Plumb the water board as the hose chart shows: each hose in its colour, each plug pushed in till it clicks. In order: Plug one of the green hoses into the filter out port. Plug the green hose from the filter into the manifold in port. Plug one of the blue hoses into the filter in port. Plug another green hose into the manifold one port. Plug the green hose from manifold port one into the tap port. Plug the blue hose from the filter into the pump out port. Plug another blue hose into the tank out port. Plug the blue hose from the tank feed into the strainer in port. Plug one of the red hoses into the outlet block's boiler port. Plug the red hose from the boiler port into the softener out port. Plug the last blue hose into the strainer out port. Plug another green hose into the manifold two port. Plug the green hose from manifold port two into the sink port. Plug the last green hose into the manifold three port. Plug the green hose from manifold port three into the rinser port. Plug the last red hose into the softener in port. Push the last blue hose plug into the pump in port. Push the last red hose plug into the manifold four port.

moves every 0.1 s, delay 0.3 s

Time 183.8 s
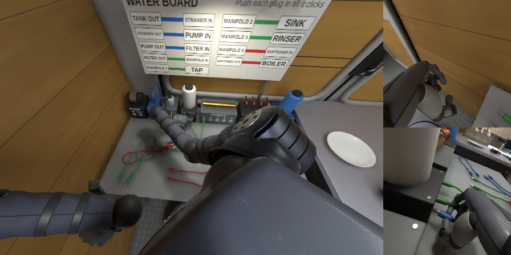C555 R491669379522593529597483481003t519534605i518558608m507545563r490543556l478542551e503624306 L422637252463587533566499575014t518474606i517433607m506456575r490460566l479461560e397552246 E451554

R494501502499494501500
R498502504
R501502504t500510496i502488494
R502502503t500511495i502487493
R503503503
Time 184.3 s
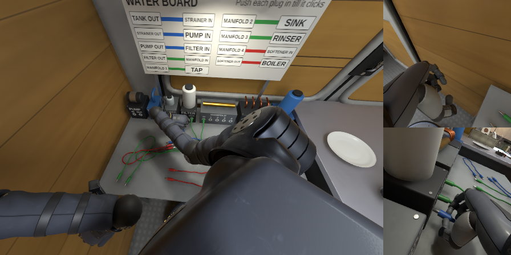C555 R489669378519594529598484487003t520534605i518558608m507545563r490543556l478542551e504624305 L422637252463587533566500575014t518474606i517433607m506456575r490460566l479461560e397552246 E451554

R503502504i501486492
Ri495486490
R498499502
R498498500t503510496i500488493
R499497500t503506498i501493496
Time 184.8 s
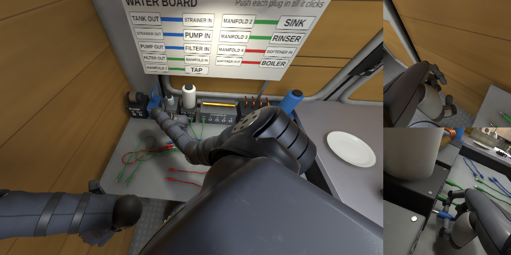C555 R490670379518594529598485487002t518534605i522558609m507545563r490543556l478542551e504625305 L422637252462587533566500575014t518474606i517433607m506456575r490460566l479461560e396552246 E451554

R498496500t503504498i501494497
R497496500
R497497500t502505498
R497498500
R498499500
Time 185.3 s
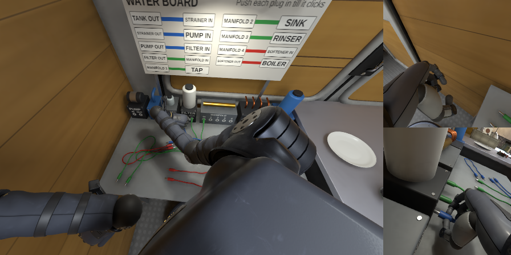C555 R489668379518594529598484488003t518534606i518558608m507545563r490543556l478542551e504624305 L422637252463587533566500575014t518474606i517433607m506456575r490460566l479461560e396552246 E451554

R499501500
R501502500
R502503500
R502502501
R503501502
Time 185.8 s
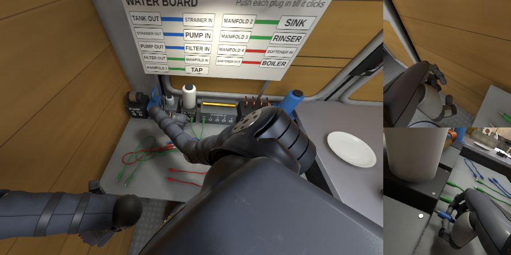C555 R488668379518594529598484488004t519533607i518558608m507545563r490543556l478542551e503624305 L422637252463587533566500575014t518474606i517433607m506456575r490460566l479461560e397552246 E451554

Rt501506497
Rt501507496i502492495
Rt501509496i502490494
Rt501510496i502489494
R501500501502499500500t502513494i503486492
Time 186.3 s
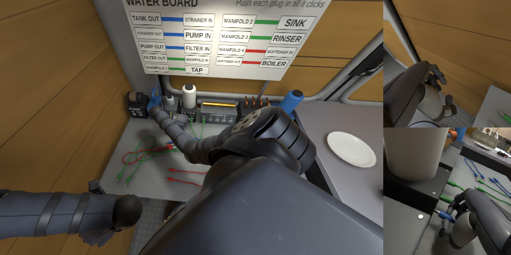C555 R489669379518594529598484488003t519533606i518558608m507545563r490543556l478542551e504624306 L422637252463587533566499575014t518474606i517433607m506456575r490460566l479461560e397552246 E451554

R502500502511494499500t503521488i504481487m500500501r500500501
R503500503519490498500t504522486i505479485
R503499506514493499500t503522486i505478484
R502498510506497500500t503517491i504482489
R500498507t501506498i501493497
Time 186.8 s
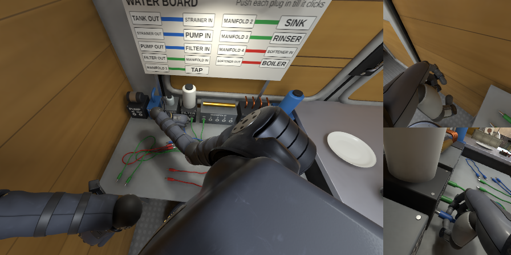C555 R489669380518590540598484492002t518535606i518558608m507545563r490543556l478542551e509628301 L422637252463587533566500575014t518474606i517433607m506456575r490460566l479461560e397552246 E451554

R499499501501500500500t501499500i500501500
R499500492501502500500t501498500i500502500
R499500484501505500500t501504498i501494497m500498511r500497509l501497509
R499500487t501512495i503487493m500498508r500497507l501497507
Rt501513495i503487493m500500501r500500501l500500502
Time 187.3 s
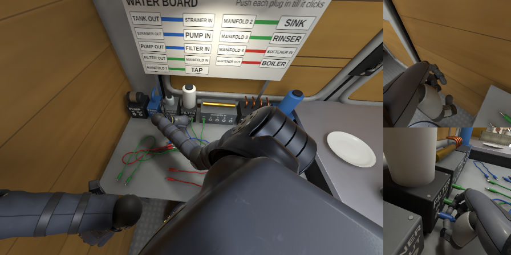C555 R490668382516586549599484495003t517534606i518559609m507545563r490543556l478542551e510628300 L422637252463587533566499575014t518474606i517433607m506456575r490460566l479461560e397552246 E451554

Rt501513494i502488493m500500497r500500497l501501498
R500499502m500500497r500500497l501501498
R499498507t501513493i496487491m500500497r500501497l500501498
R498497511t501516491i494486490r500501497l500500498
R499497514t503517489i497483488m500500497l500500498
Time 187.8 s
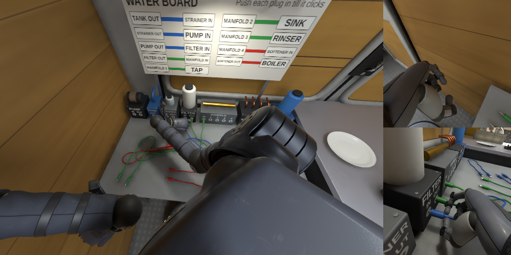C555 R490669377519586548598484490000t518536606i525557609m507544568r490541561l479540555e509629297 L422637252463587533566500576014t518474606i517433607m506456575r490460566l479461560e397552246 E451554

R500497516t504518489i501481486m500501497r500501498l500501498
R501496516t506520488i503479485l500501498
R501496513
R500497506r500501499
R499497499
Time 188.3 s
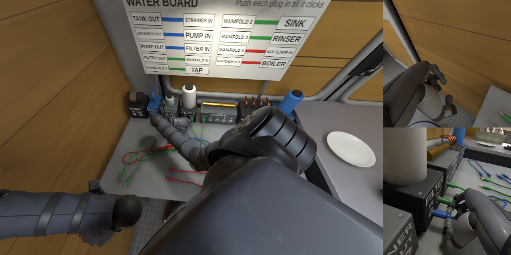C555 R490669379519586548598484490000t514539604i519556607m507544564r490542557l478541552e509628300 L422637252463587533566499575014t518474606i517433607m506456575r490460566l479461560e397552247 E451554

R499498498
R499497499
hold
hold
hold
